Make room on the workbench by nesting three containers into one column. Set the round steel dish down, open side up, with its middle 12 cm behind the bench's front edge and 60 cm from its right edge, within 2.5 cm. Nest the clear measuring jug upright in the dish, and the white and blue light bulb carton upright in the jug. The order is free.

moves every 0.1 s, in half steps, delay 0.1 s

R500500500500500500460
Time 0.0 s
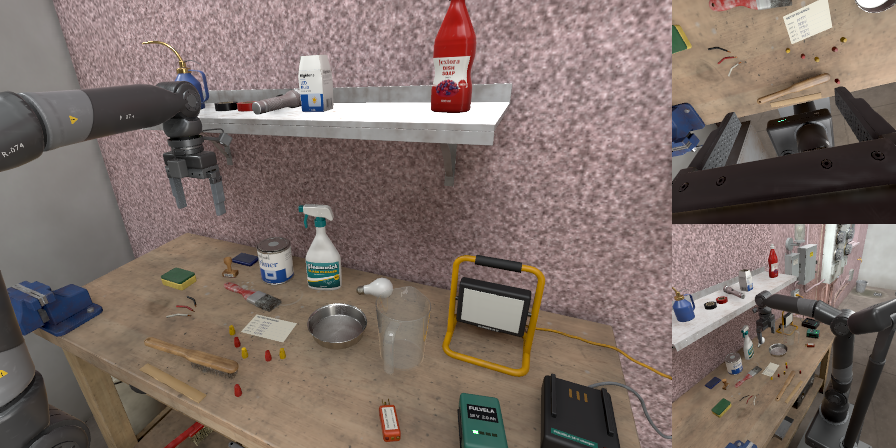C524 R419574438500600500589500454110e379525347

R504506500500500500460
R510518499498502498460
R524540496498502496500
R536564495495504492460
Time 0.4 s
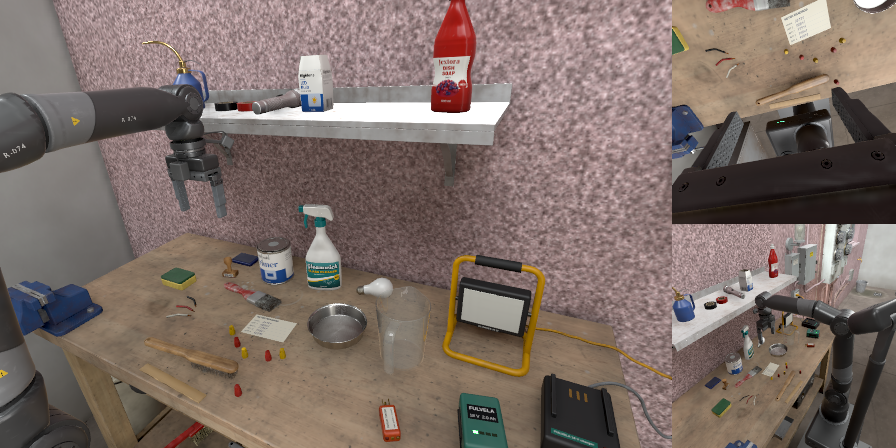C524 R421578438501600499588499453095e379525347

R550582494495506490460
R554592495493506491460
R560594493493506491460
R560596497493506489464
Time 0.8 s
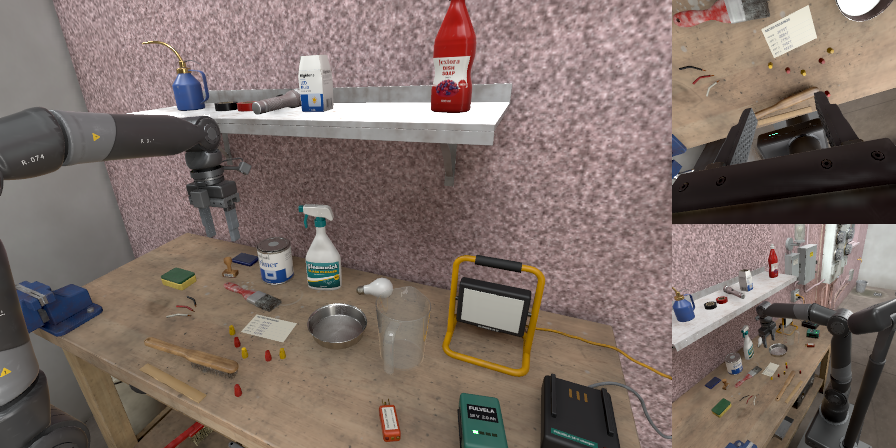C524 R432596437507600495586491450059e382525352

R566592500493506489500
R573586508493506489500
R582578515493508487500
R584570523493508487500
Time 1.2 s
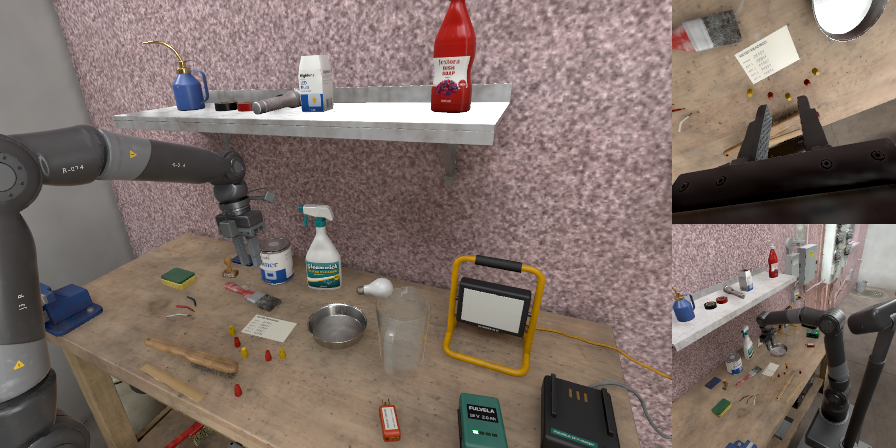C524 R444612437514599490583483447032e386527359

R589564529493508487500
R591560532493506487500
R587564529493506489500
R580574521495506490500
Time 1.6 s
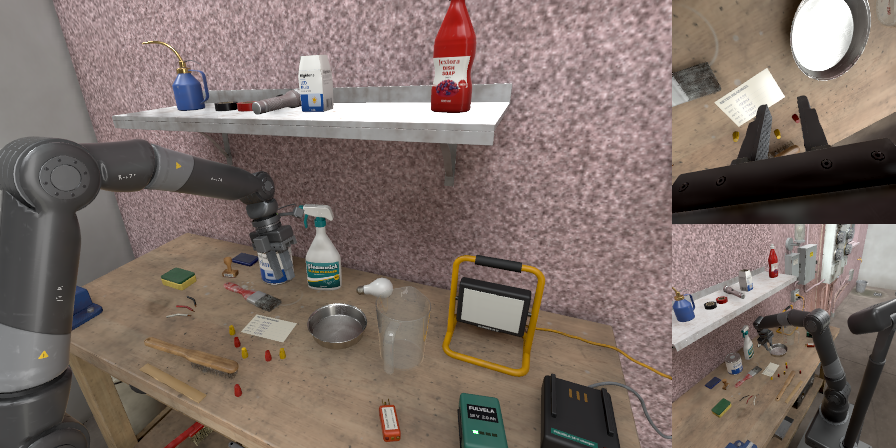C524 R464627444523596483578472444032e398534378

R569582510497504492500
R552584500498502494500
R534570493
R517550493
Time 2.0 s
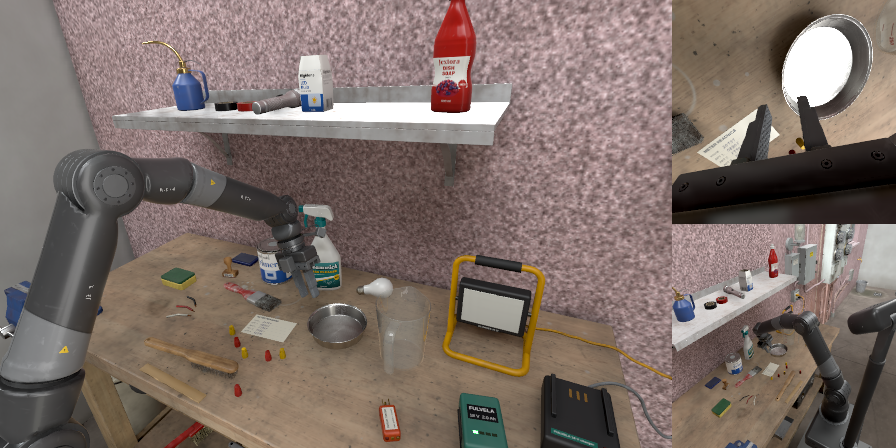C524 R475641445526595480575468443032e404539386

R507526493
hold
hold
hold
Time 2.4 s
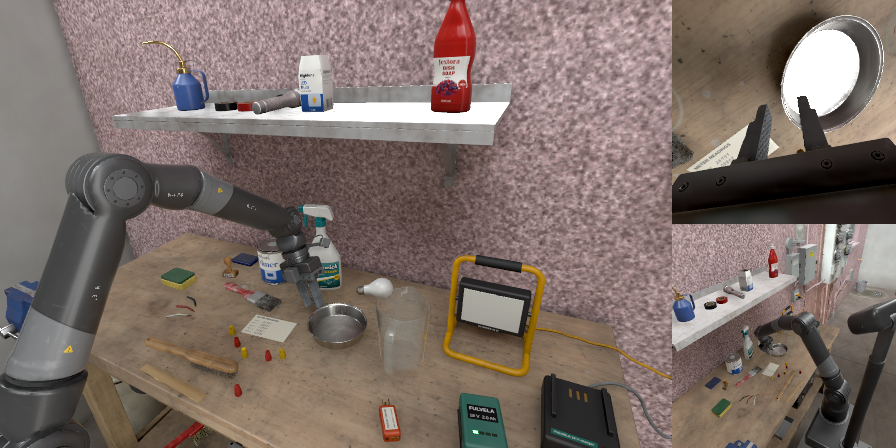C524 R477646444526595480575467443032e406541389

R502508498
R503518494
R507530487
R509536485
